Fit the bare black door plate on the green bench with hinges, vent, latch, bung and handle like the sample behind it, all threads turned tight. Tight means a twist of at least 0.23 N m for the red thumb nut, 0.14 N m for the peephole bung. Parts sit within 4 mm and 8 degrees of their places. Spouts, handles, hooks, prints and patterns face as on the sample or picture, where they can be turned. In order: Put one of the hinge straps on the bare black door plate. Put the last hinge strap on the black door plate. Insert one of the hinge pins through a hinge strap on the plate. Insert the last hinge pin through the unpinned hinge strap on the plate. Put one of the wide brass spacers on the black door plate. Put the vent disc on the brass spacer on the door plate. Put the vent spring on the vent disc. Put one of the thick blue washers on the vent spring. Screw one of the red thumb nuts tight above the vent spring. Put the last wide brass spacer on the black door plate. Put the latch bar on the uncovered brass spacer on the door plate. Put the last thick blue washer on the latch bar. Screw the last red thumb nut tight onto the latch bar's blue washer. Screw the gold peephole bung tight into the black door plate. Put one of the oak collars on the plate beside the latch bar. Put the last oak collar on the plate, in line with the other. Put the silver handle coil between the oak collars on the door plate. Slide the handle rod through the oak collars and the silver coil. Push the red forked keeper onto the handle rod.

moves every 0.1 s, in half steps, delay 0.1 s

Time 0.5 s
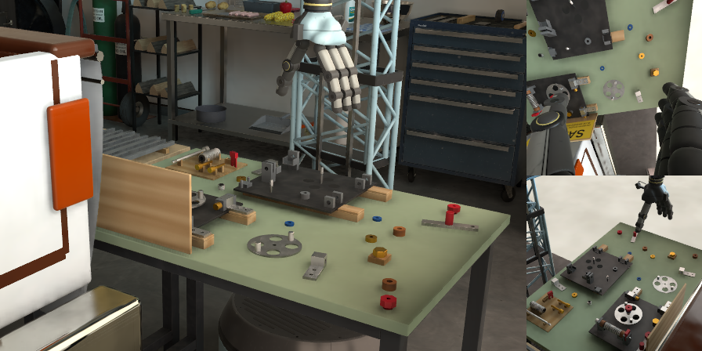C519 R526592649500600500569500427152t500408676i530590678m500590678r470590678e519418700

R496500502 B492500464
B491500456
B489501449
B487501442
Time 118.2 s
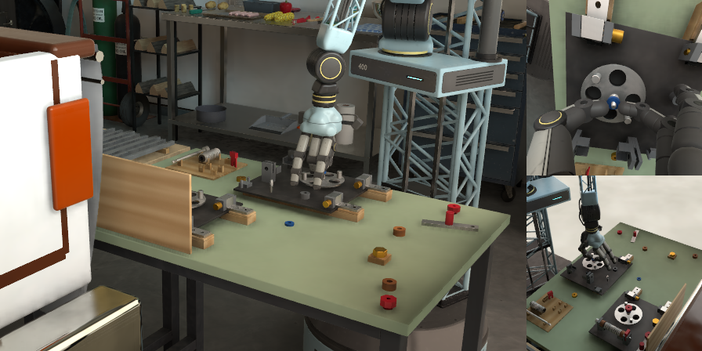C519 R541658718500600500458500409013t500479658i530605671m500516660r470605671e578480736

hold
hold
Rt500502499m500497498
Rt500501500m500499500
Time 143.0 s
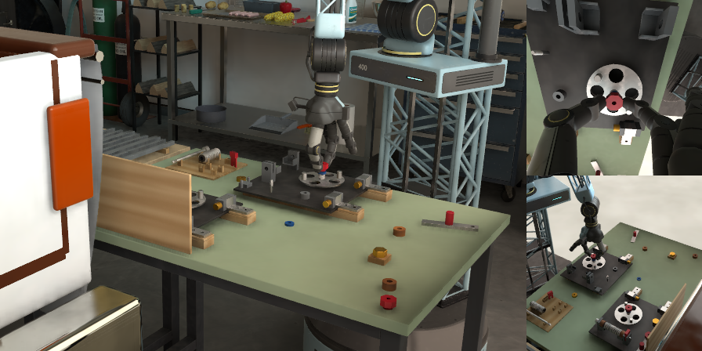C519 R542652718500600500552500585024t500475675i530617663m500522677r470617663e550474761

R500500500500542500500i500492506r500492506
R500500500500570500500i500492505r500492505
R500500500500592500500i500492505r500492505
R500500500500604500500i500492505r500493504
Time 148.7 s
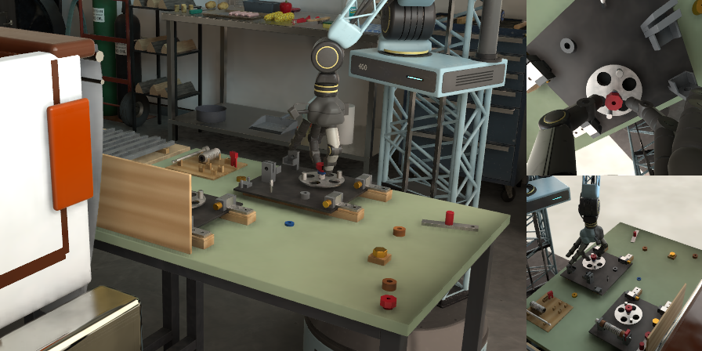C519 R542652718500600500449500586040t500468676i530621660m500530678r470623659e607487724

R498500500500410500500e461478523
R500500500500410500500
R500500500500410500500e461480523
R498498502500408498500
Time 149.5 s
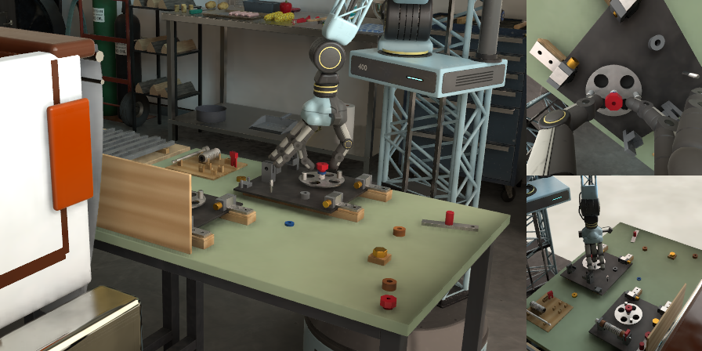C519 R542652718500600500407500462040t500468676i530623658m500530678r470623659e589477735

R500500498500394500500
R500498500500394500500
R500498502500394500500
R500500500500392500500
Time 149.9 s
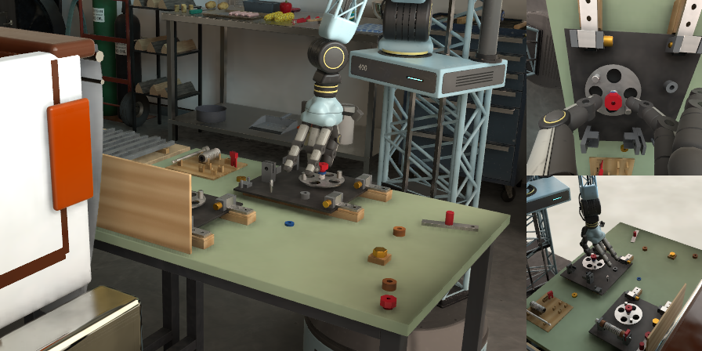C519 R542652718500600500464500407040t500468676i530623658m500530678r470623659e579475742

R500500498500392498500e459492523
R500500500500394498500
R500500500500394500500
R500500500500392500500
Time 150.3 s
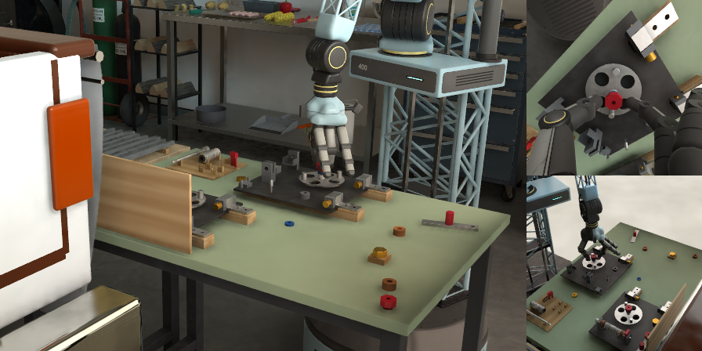C519 R542652718500600500544500410040t500468676i530623658m500530678r470623659e571474747

R502498500500392500500
R502500500498394500500e467498523
R500500502500394500500
R500500502500394500500
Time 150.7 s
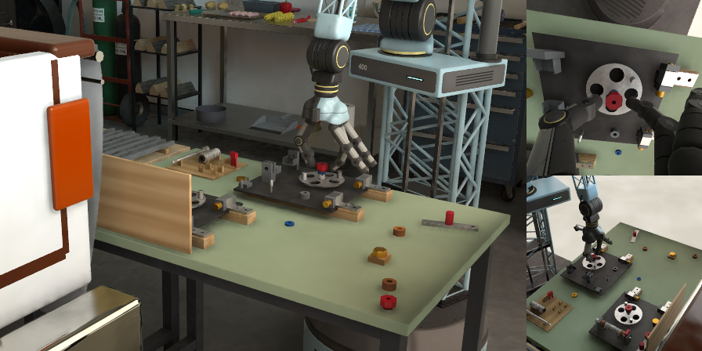C519 R542652718500600500596500472040t500468676i530623658m500530678r470623659e564473752

R500500500500394500500
R500500502500392500500
R500500502500394500500
R500500502500406500500e467504523
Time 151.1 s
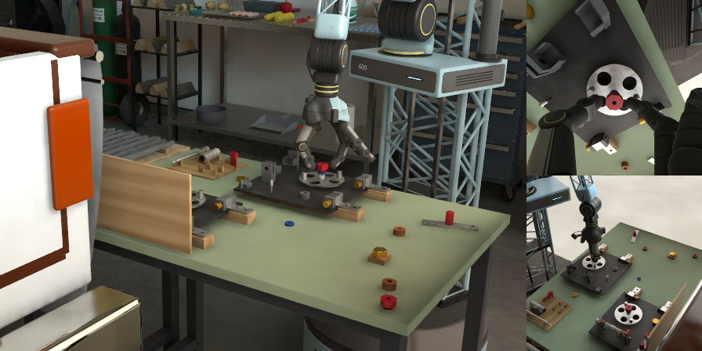C519 R542652718500600500585500552040t500468676i530623658m500530678r470623659e555473758

R500500500500424498500
R502500500500454498500
R500500500500484500500
hold
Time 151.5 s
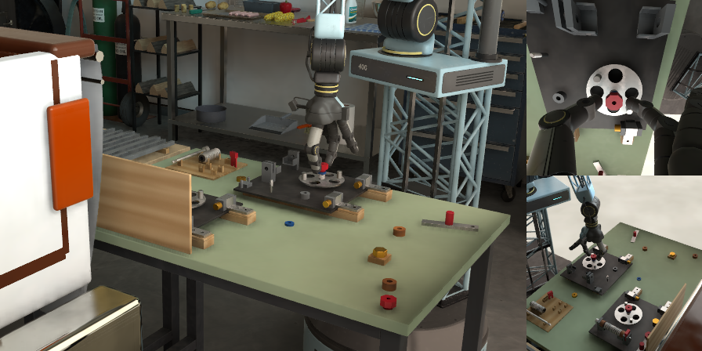C519 R542652718500600500552500585040t500468676i530623658m500530678r470623659e551474760

Rr500502498
Rt500504500m500497500
Rt500508500m500493500
Rt500510500m500490500
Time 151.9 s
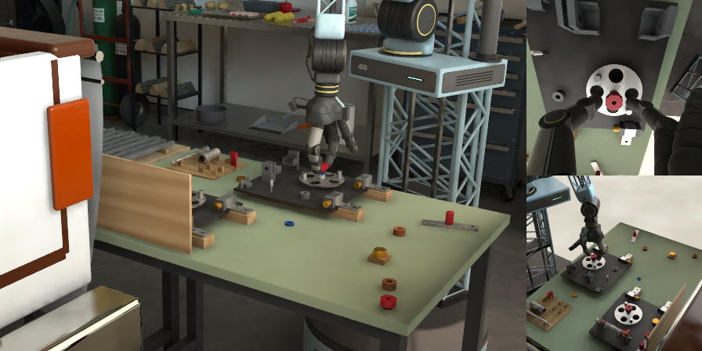C519 R542652718500600500552500585037t500469676i530623658m500529678r470622659e551474760

Rt500504499i500501499m500494499r500502498
Rt500511496i500498502m500484494r500499501
Rt500519492i500495505m500472487r500496503
Rt500522491i500492507m500467485r500493506
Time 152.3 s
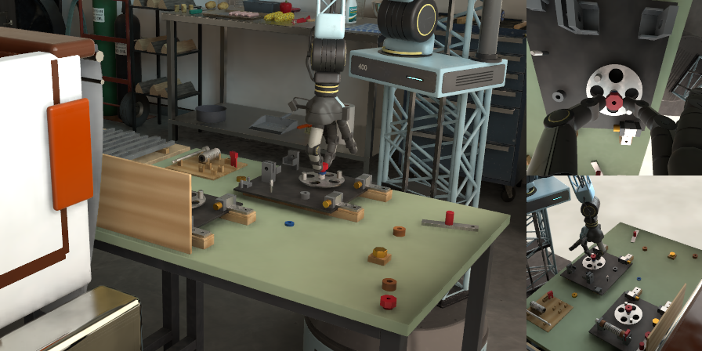C519 R542652718500600500552500585024t500475675i530621661m500522677r470620661e551474760

Rt500523491i500491507r500491506
R500498500500518500500i500492506r500492506
R500498500500546500500i500492505r500492505
R500498500500576500500i500494504r500492505
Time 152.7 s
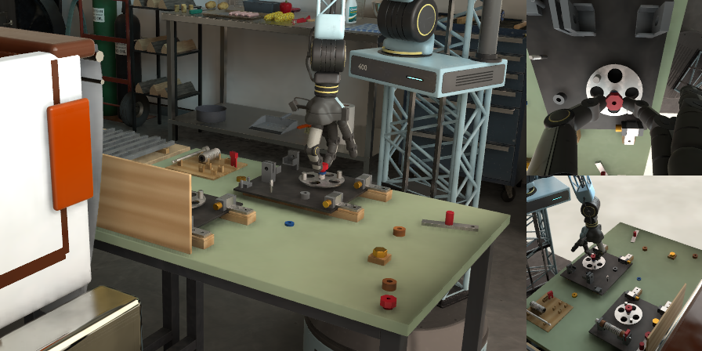C519 R542652718500600500565500576023t500476675i530610668m500522677r470610668e553474759

R500498500500596500500i500494504r500492505
R500498500500606500500i500494504r500492504
R500498500500608500500i500496502r500494503
R500498500500608500500
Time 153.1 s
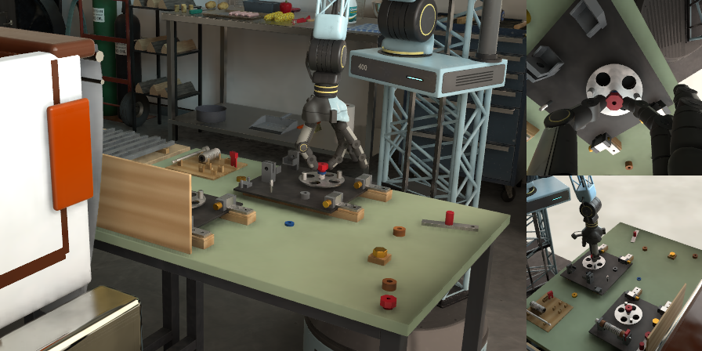C519 R542652718501600500600499508023t500476675i530603673m500522677r470600674e559473755

R500498500500608500500r500495502e543498473
R500498500500608500500i500497501
R500498500500608500500
R500498500502606500500i500495502r500498501
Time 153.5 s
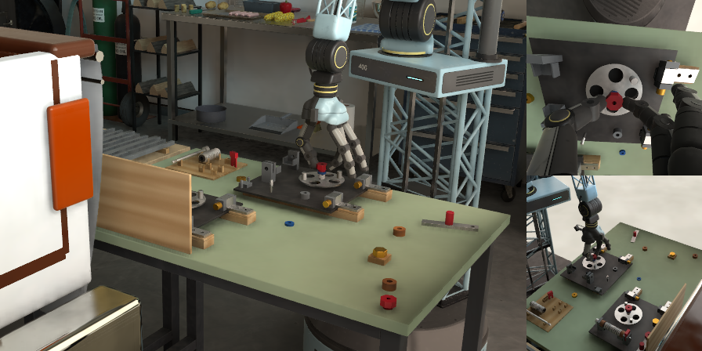C519 R542652718501600499573499432023t500476675i530600674m500522677r470596676e567473750

R500498500502606500500i500495502
R500498500500608500500
R500498500500608500500
R500498500500606500500e549506469
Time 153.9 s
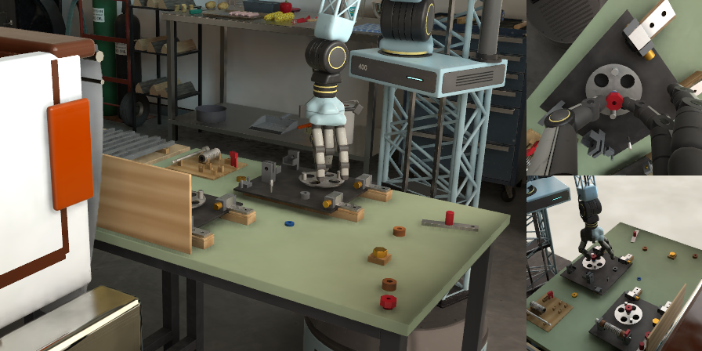C519 R542652718501600500499500400023t500476675i530596676m500522677r470595676e574474745

R500498500502606500500
R500498500502608500500
R500498500500608500500
R500498500500606500500
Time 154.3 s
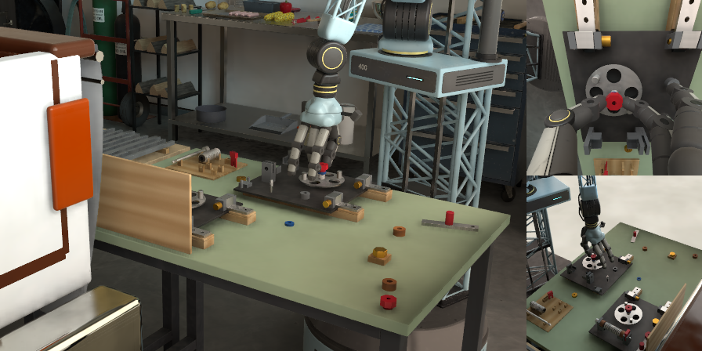C519 R542652718501600500426500433023t500476675i530596676m500522677r470595676e584476738

R500498500500604500500
R500498500502602500500e555518469
R500498500502600500500
R500498500500596500500e551520469
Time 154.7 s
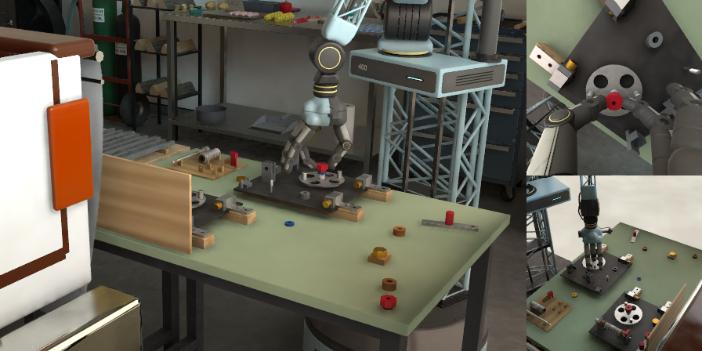C519 R542652718500600500400500505023t500476675i530596676m500522677r470595676e595480732

R500498500500594500500
R500498500500594500500
R500498500500592500500
R500498500500590500500e543524477
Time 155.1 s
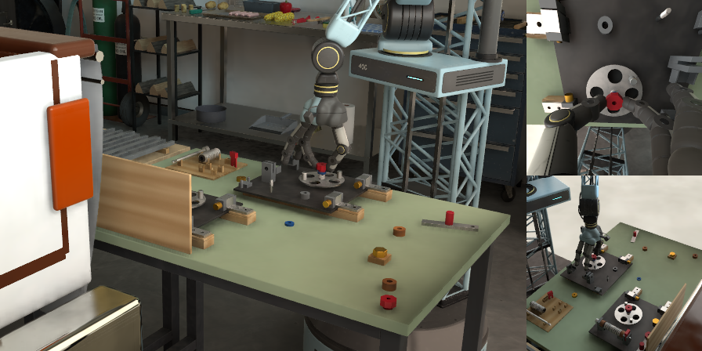C519 R542652718500600499434501575023t500476675i530596676m500522677r470595676e604485726

R500498500502588500500
R500498500502586498500
R500498500500586498500e532524481
R500498500500586500500
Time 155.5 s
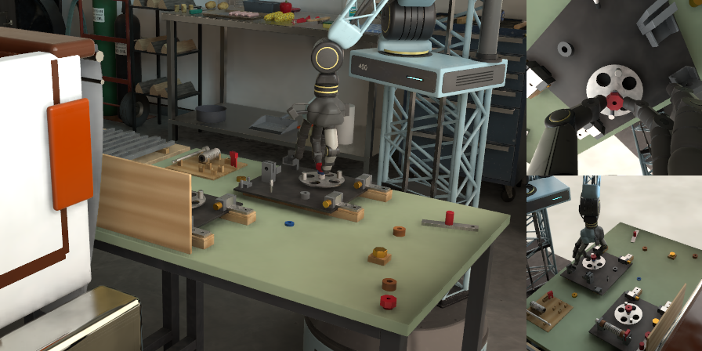C519 R542652718501600500486500599023t500476675i530596676m500522677r470595676e612490721

R500498500500586500500
R500498500500580500500e526520487
R500498500500570500500
R500498500500546500500
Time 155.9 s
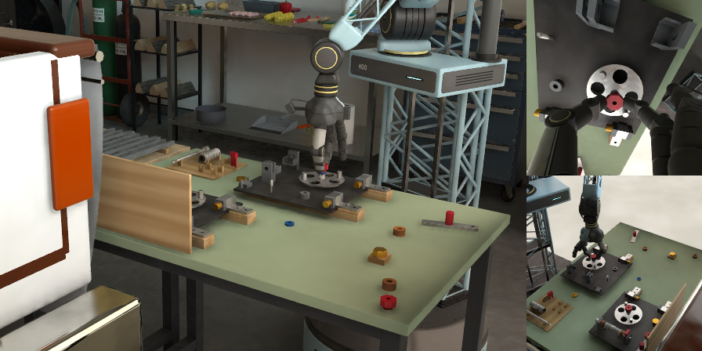C519 R542652718500600500545500589023t500476675i530596676m500522677r470595676e618495718

hold
R500498502500502500500
hold
Rt500519492i500499501m500470486
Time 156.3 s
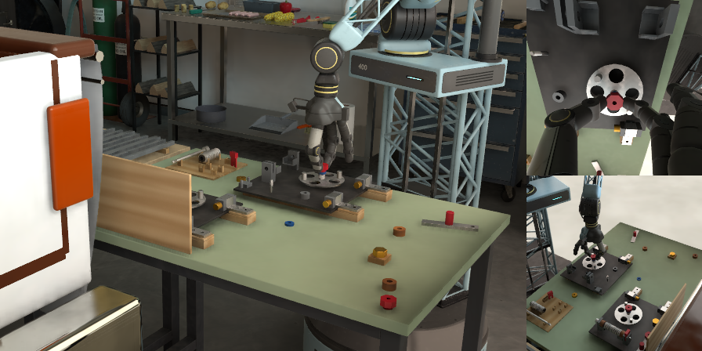C519 R542652718500600500552500585023t500476675i530596676m500522677r470595676e619496718

Rt500509497i500499500m500486495
Rt500499500i500500499m500500501
R500498500i500501500m500501500
Ri500501500
Rt500500499m500500499
Rt500499500m500501500
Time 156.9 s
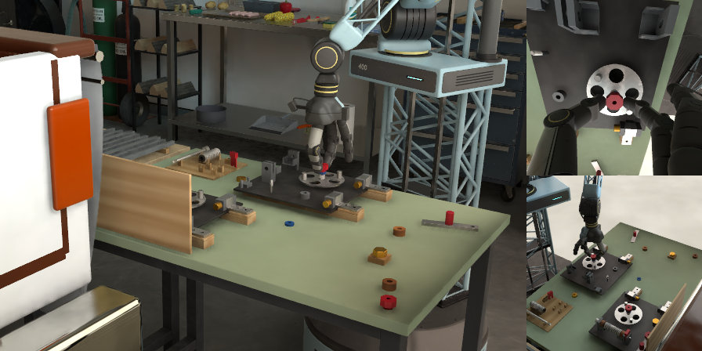C519 R542652718500600500552500585028t500474675i530596676m500525678r470595676e619495718

Rt500494500i500505497m500505500r500505497
Rt500493500i500516491m500506500r500516491
Rt500495500i500517490r500520488
Ri500516490m500502500r500519488
R500500502500482500500i500513490r500515489
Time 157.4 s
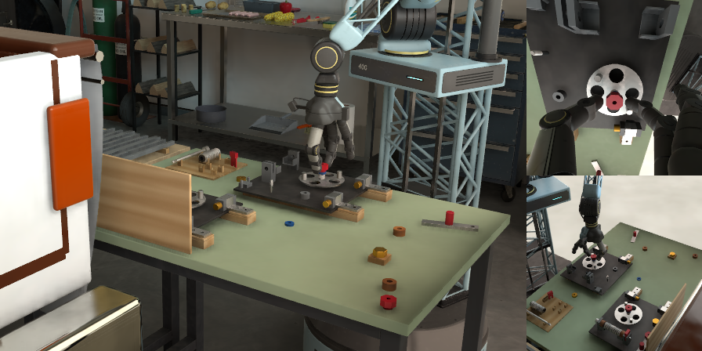C519 R542652718500600500552500585039t500468675i530610668m500530678r470611667e619495718

R500500502500456500500i500511492r500509493e490492506
R500498500500436500500i500508494r500506495
R500498500500424500500i500504496r500504497
R498500502500416500500i500501499e472478515
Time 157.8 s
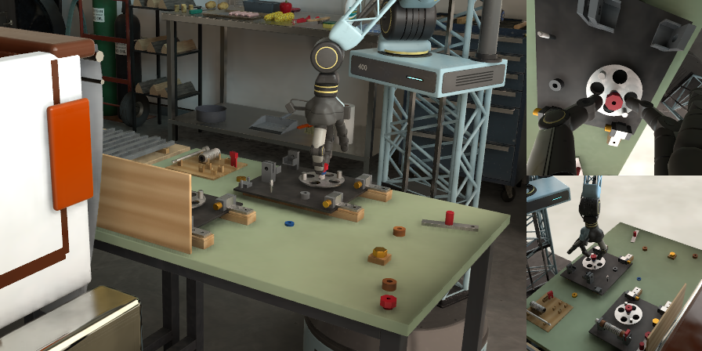C519 R542652718500600500518500598039t500468675i530624658m500530678r470623658e615492720

R500500502500414500500i500501499
R500500500500414500500e468478517
R500500500498412500500
R498500502498412500500e465478521
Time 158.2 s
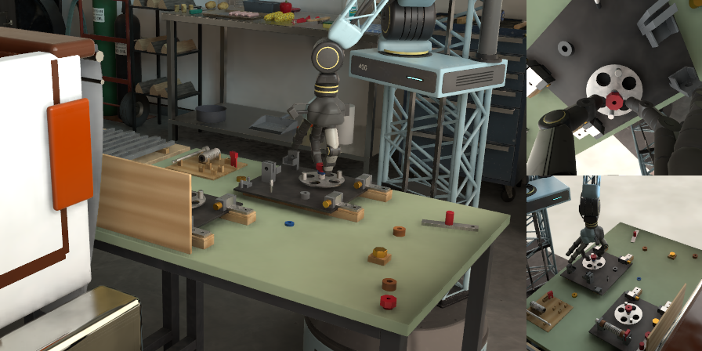C519 R542652718500600500454500589039t500468675i530625657m500530678r470625657e607487724

R498498502500412500500
R500498500500410500500
R500498500500408500500
R498500502500406500500
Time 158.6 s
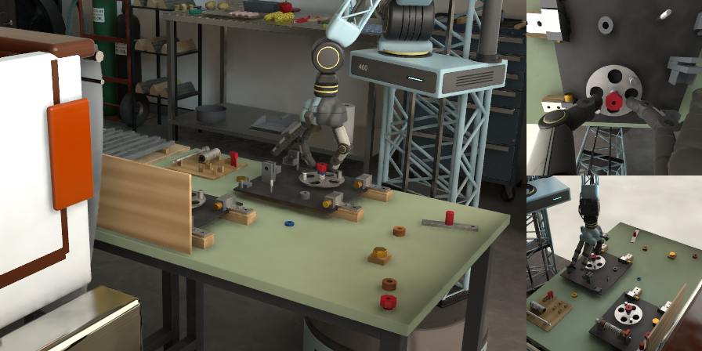C519 R542652718500600500408500539039t500468675i530625657m500530678r470625657e599482729

R500500500500404500500e457482523
R498500500500402500500
R500500500500402500500
R500498500500400500500
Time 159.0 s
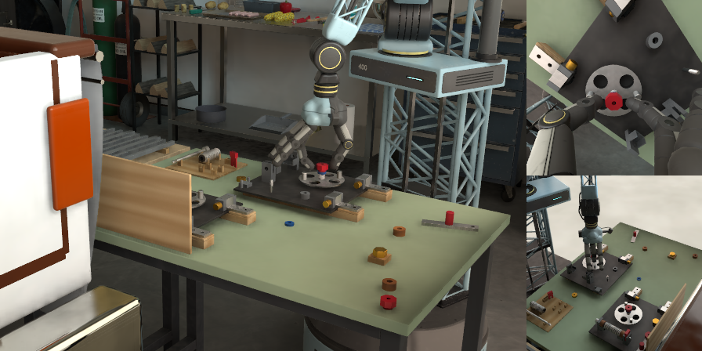C519 R542652718500600500406500467039t500468675i530625657m500530678r470625657e589478735

R500498500500400500500e459486527
R500500500500400500500
R500500500500400500500
R498500500500400498500e459492525
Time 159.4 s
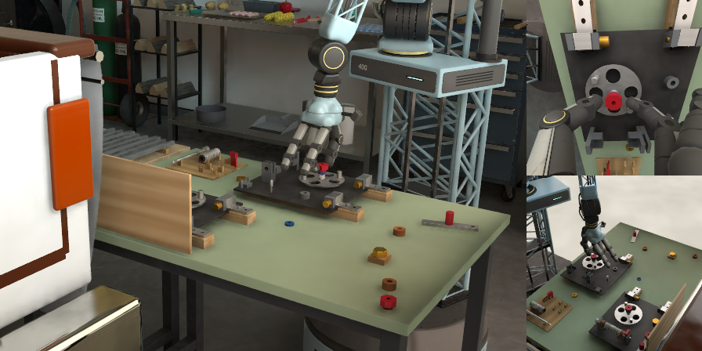C519 R542652718500600500456500410039t500468675i530625657m500530678r470625657e580475741

R500498500500408498500
R500498498500424500500
R500500500500448500500
R500500500500478500500
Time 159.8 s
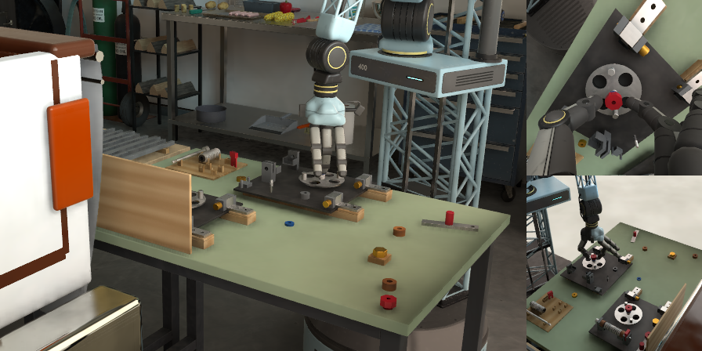C519 R542652718500600500519500402039t500468675i530625657m500530678r470625657e574474745

hold
hold
Rt500502500m500498500
Rt500506500m500494500
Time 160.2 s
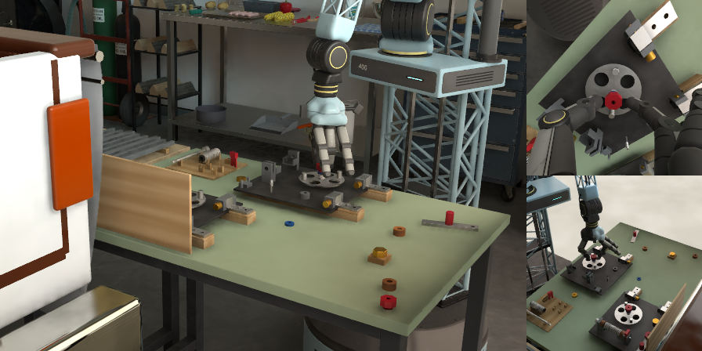C519 R542652718500600500523500403039t500468675i530625657m500530678r470625657e574474745

Rt500509500m500491500
Rt500501500m500498500
Rt500508498i500496504m500488496r500496504
Rt500515494i500493506m500477490r500493506
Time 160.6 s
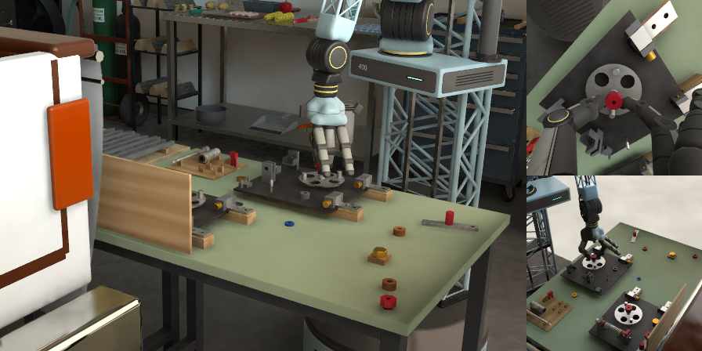C519 R542652718500600500523500403027t500473675i530624657m500523677r470624657e574474745

Rt500522491i500493506m500468485r500493506
Ri500492506m500470486r500492506
R500498500500510500500t500522491i500492506m500469486r500492506
R500498502500534500500i500492506r500492506
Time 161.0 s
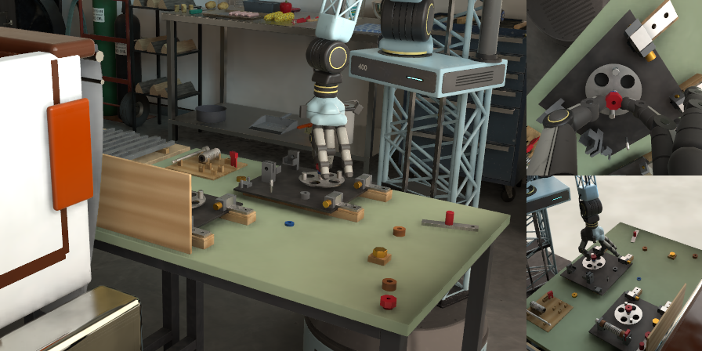C519 R542652718500600500520500402023t500475675i530615665m500521676r470615665e574474745

R500498502500562500500i500492505r500492505
R500498502500584500500t500522492i500492505r500492505e533506479
R500498500500596500500i500493504r500493504
R500498500500598500500i500492504r500492504
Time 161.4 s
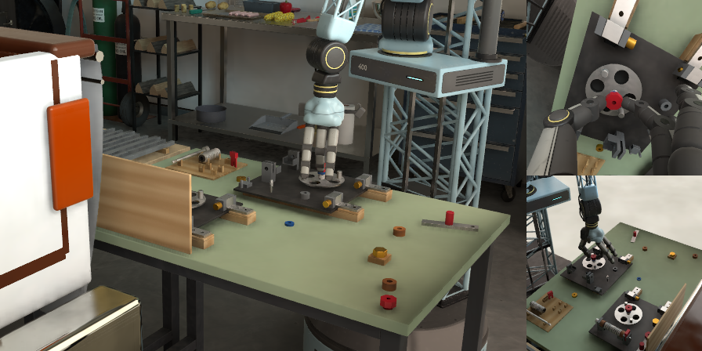C519 R542652718500600500462500407023t500475675i530605671m500521676r470605671e580475741

R500500500500590500500e543510475
R500500500500576500500i500494503r500494503
R500498500500552500500i500494503r500494503
R500498500500524500500
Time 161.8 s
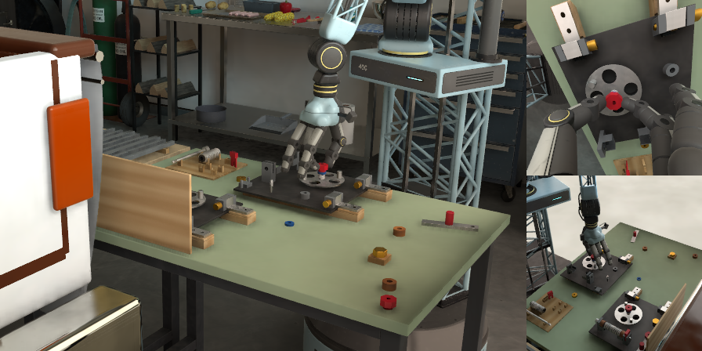C519 R542652718500600500418500442023t500475675i530598675m500521676r470598675e587477737

hold
hold
R500500500500516500500
R500500500500538500500
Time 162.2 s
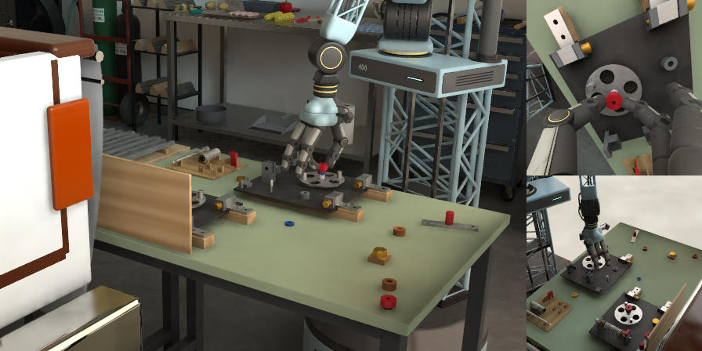C519 R542652718500600500414500449023t500475675i530595676m500521676r470595676e588477736

R500498500500554500500e530510481
R500498500500566500500
R500500500500572500500
R500500500500570500500
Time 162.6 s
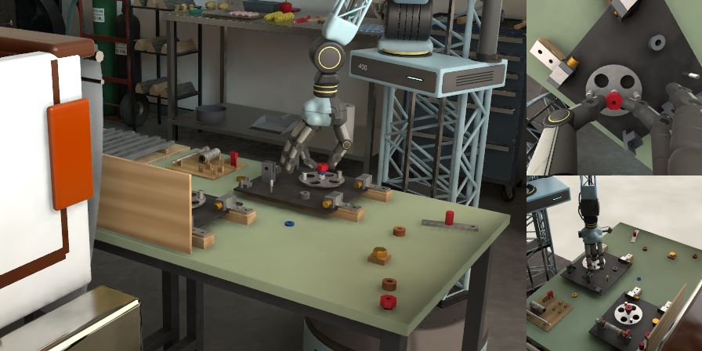C519 R542652719500600500400500493023t500475675i530595676m500521676r470595676e594480732

R500498500500560500500
R500500498500546500500
R500500498500524500500e518510488
R500498500500508500500
